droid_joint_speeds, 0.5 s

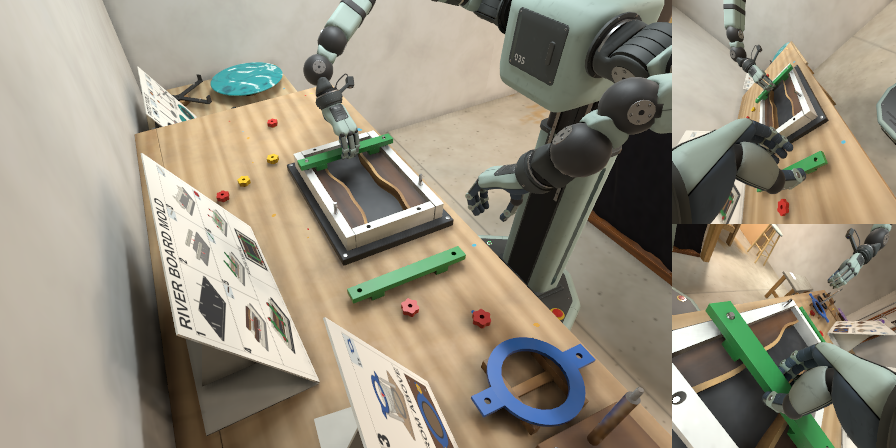R joints 114 25 34 80 7 -48 -106, 533 -122 79, 0 0 -100, -14 99 0, 22, tips 13 21 104, 18 56 105, 3 55 105, -10 53 103. L joints 150 69 31 111 46 -35 -110, 427 288 168, 0 -1 -100, -35 94 -1, 26, tips 13 -20 105, 18 -58 106, 4 -58 106, -11 -59 102. Torso joints 743. Base. Camera 856 707 681, -23 -69 -69, -92 38 -7

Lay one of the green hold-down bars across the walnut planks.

[-0.04, -0.01, -0.01, -0.02, -0.02, 0.02, -0.01, 0.90, -0.002, -0.037, 0.015, 0.001, 0.021, 0.009, -0.001, 0.009, 0.005, -0.001, 0.009, 0.004, 0.00, 0.00, 0.00, 0.00, 0.00, 0.00, 0.00, 0.68, 0.000, 0.000, 0.000, 0.000, 0.000, 0.000, 0.000, 0.000, 0.000, 0.000, 0.000, 0.000, 0.000, 0.000, 0.000, 0.000]
